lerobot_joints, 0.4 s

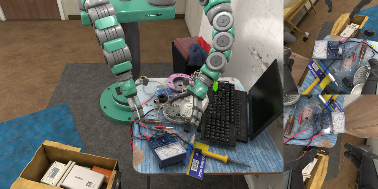R joints 37 24 -32 10 27 11 3, 853 -75 182, 46 21 -86, 87 8 48, 69, tips 0 -44 146, 12 42 147, -12 42 147. L joints 11 26 -3 12 -122 -18 141, 864 97 171, 31 -64 -71, -95 -16 -28, 126, tips 0 98 129, 12 -98 132, -12 -96 133. Camera 1451 -160 808, -75 13 -65, 18 98 -1
{"right_j1.pos": 36.7, "right_j2.pos": 23.7, "right_j3.pos": -31.6, "right_j4.pos": 9.6, "right_j5.pos": 27.0, "right_j6.pos": 10.6, "right_j7.pos": 2.6, "right_grip.pos": 55, "right_thumb_x.pos": 0.0, "right_thumb_y.pos": -43.7, "right_thumb_z.pos": 145.8, "right_index_x.pos": 11.5, "right_index_y.pos": 42.5, "right_index_z.pos": 146.8, "right_middle_x.pos": -11.5, "right_middle_y.pos": 42.4, "right_middle_z.pos": 146.9, "left_j1.pos": 10.7, "left_j2.pos": 26.4, "left_j3.pos": -2.8, "left_j4.pos": 11.5, "left_j5.pos": -121.8, "left_j6.pos": -17.5, "left_j7.pos": 141.3, "left_grip.pos": 100, "left_thumb_x.pos": 0.0, "left_thumb_y.pos": 98.0, "left_thumb_z.pos": 129.1, "left_index_x.pos": 11.5, "left_index_y.pos": -97.7, "left_index_z.pos": 131.8, "left_middle_x.pos": -11.5, "left_middle_y.pos": -95.9, "left_middle_z.pos": 132.6}

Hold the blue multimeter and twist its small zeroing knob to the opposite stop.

{"done": true}
